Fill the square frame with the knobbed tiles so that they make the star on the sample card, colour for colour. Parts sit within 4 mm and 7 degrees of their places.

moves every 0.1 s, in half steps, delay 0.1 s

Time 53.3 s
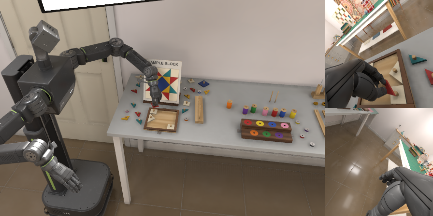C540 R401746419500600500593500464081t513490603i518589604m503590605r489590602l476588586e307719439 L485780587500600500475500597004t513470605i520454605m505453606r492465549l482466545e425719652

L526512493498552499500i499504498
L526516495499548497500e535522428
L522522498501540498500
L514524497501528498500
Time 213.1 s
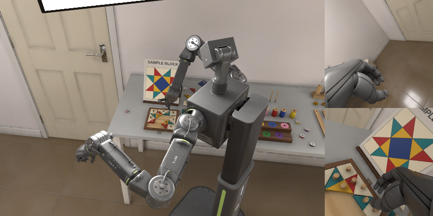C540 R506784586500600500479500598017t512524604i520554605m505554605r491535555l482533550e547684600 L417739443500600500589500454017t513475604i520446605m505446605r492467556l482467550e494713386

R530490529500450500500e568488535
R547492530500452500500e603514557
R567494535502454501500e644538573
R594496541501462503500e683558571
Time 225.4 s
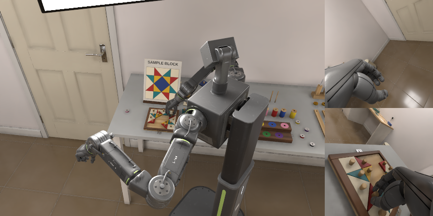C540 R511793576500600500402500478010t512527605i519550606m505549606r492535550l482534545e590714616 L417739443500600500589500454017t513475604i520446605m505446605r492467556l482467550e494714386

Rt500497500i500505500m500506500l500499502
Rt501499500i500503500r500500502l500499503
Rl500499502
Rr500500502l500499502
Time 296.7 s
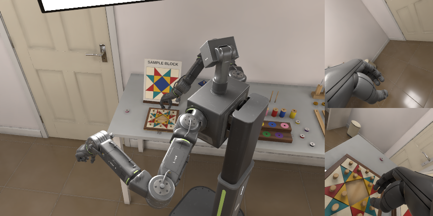C540 R507779579499600499407500537016t513525604i520554605m505554606r492534556l482533550e586703616 L417739443500600500589500454017t513475604i520446605m505446605r492467556l482467550e494713386

R617494591501530498500e674530482
R617496591501532498500
R614496594501536498500
R611496598501538498500
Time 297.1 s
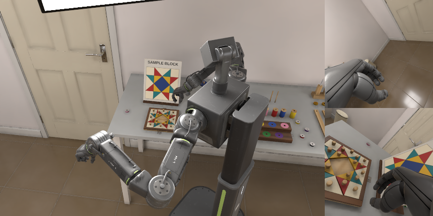C540 R525778594500600500414500552016t513525604i520554605m505554606r492534556l482533550e613707612 L417739443500600500589501454017t513475604i520446605m505446605r492467556l482467550e494713386

R605496604501540498500
R599498608500542500500
R591500614500544500500
R585502619500546500500
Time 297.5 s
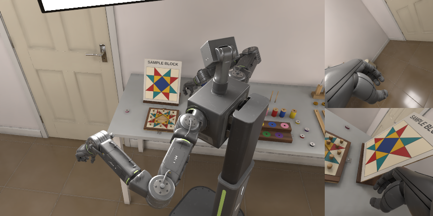C540 R542777611500600499428500569016t513525604i520554605m505554606r492534556l482533550e632709602 L417739443500600500589501454017t513475604i520446605m505446605r492467556l482467550e494713386

R580504621503546499500
R577506624503546499500
R572508627503546499500
R569510628501546498500
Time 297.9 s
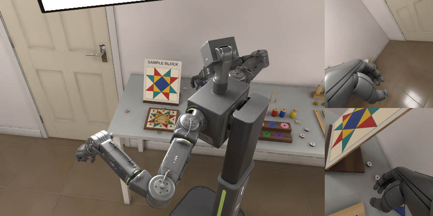C540 R555778631500600499448500585016t513525604i520554605m505554606r492534556l482533550e638709598 L417739443500600500589501454017t513475604i520446605m505446605r492467556l482467550e494713386

R565514629501546498500
R562516626503546499500
R556518617502542501500
R550520605502538501500
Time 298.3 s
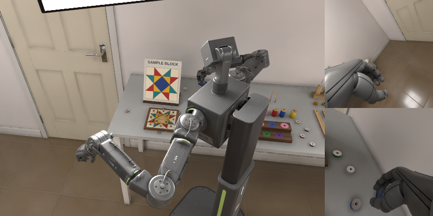C540 R565780651500600499471501596016t513525604i520554605m505554606r492534556l482533550e636709600 L417739443500600500589501454017t513475604i520446605m505446605r492467556l482467550e494713386

R540522583503530499500
R530524563503522499500
R518524540503514499500
R510522522
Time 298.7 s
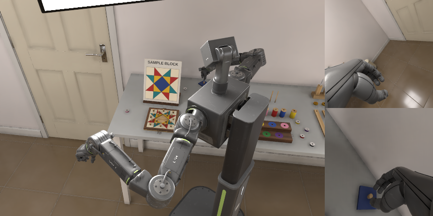C540 R572785665500600499488501599016t513525604i520554605m505554606r492534556l482533550e632709603 L417739443500600500589501454017t513475604i520446605m505446605r492467556l482467550e494713386

hold
R501506503
hold
hold
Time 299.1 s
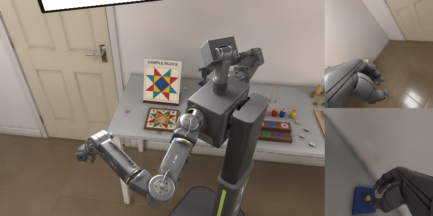C540 R573787667500600500489500599016t513525604i520554605m505554606r492534556l482533550e630709604 L417739443500600500589501454017t513475604i520446605m505446605r492467556l482467550e494713386

hold
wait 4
R499510496
R499522496
R499536496
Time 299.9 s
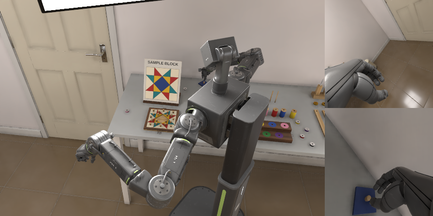C540 R572788666500600500489500599016t513525604i520554605m505554606r492534556l482533550e630709604 L417739443500600500589501454017t513475604i520446605m505446605r492467556l482467550e494713386

R501542496
R501538498
R503530499
hold
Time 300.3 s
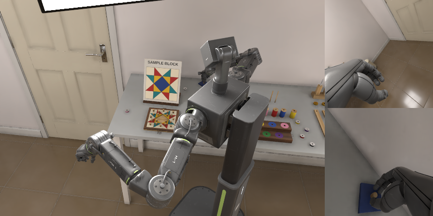C540 R572794666500600500489500599016t513525604i520554605m505554606r492534556l482533550e627710605 L417739443500600500589501454017t513475604i520446605m505446605r492467556l482467550e494713386

R503508499
hold
hold
hold
Rt500502500i500498500m500497499
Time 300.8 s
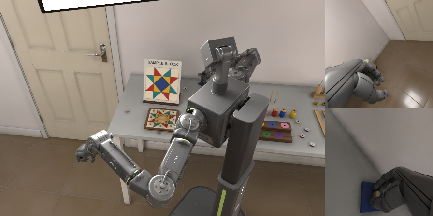C540 R572796666500600500489500599016t513525604i520554605m505554605r492534556l482533550e627711606 L417739443500600500589501454017t513475604i520446605m505446605r492467556l482467550e494713386

Rt500504500i500496500m500494499
Ri500496500m500495500
Rt500504500i500495500m500496500
Rt500503500i500495500m500496500
Rt500499500i500495500m500500499
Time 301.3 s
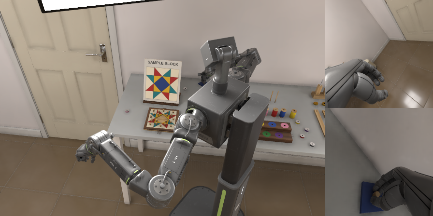C540 R572796666500600500489500599008t513529604i520549605m505549605r492534556l482533550e627711606 L417739443500600500589501454017t513475604i520446605m505446605r492467556l482467550e494713386

Ri500495500m500501500
Rt500504499i500499499m500498499
Rt500508498i499499499m500496499r500500498l500500498
Rt500506499m500497499
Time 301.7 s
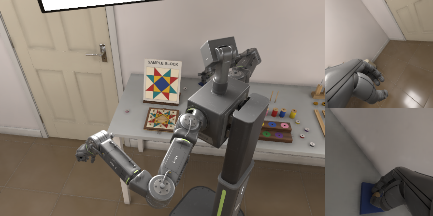C540 R572796666500600500489500599006t513528604i520545605m505549605r492534556l482533550e627711606 L417739443500600500589500454017t513475604i520446605m505446605r492467556l482467550e494713386

Rt500504499i499499499r500500497
R501496498i500498499m500497499l500500498
R501494498r500500498
R503488499t500504499r500501498l500501498
